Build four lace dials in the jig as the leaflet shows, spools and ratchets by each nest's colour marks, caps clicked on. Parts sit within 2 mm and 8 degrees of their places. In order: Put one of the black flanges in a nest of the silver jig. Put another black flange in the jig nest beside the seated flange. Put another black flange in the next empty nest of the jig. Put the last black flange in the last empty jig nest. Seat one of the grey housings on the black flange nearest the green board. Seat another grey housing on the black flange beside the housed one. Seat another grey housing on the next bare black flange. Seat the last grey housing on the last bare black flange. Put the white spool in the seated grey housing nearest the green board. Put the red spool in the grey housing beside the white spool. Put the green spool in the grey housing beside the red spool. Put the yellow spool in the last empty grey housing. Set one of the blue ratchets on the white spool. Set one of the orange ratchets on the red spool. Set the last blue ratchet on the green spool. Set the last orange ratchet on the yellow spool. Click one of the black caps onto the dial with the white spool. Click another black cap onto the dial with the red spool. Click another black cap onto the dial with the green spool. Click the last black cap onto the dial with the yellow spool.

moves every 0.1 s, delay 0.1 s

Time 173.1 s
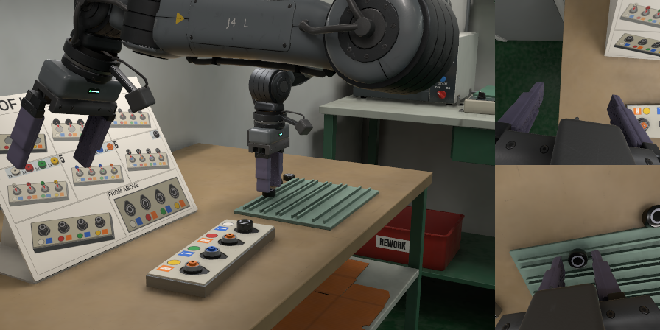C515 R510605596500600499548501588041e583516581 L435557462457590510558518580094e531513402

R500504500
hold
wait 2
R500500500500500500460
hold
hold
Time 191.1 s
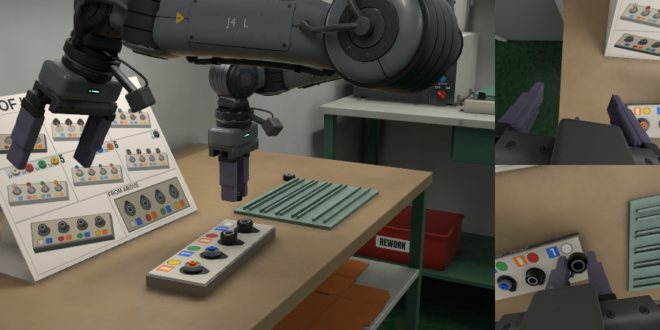C515 R492594544500600501548499587028e578524550 L436557462457590510558518580094e531513402

R489500450
R489500450501500500500
R489500451
R491502457500500499500
R493505466
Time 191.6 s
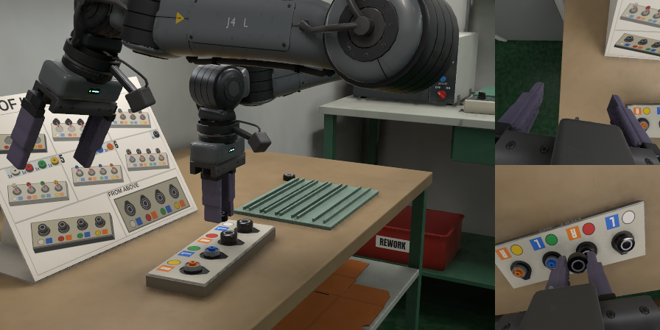C515 R487594515500600502549498587028e566525551 L435557462457590510558518580094e531513402

R495507480500500500500e482500498
R498508492
R500506499
R501503499
R500501499
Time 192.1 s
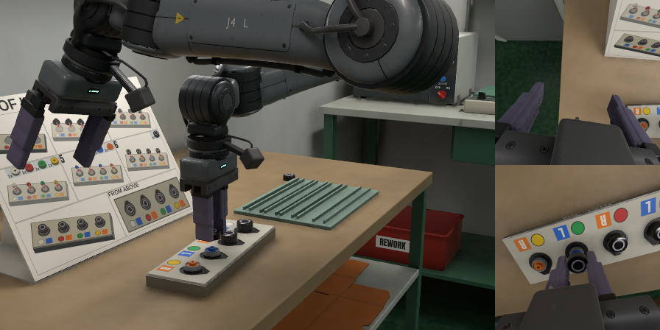C515 R485598505501600503549497587028e558525549 L435557462457590511558518580094e531513402

hold
hold
hold
R500503499504500506500
R501507499507500510500
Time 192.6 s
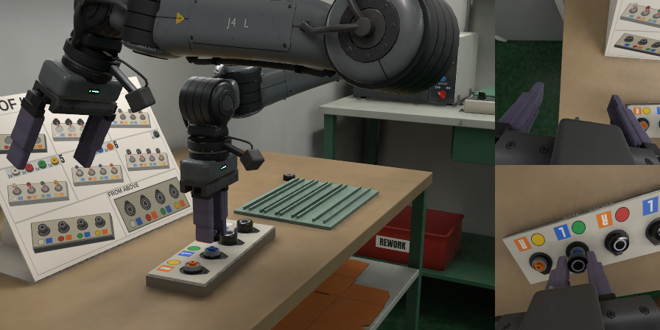C515 R485598505500600503549497587028e558525549 L436557462457590510558518580094e531513402

R501509502506500508500
R500508501502500504500
R500506499
R501504499
R499501501
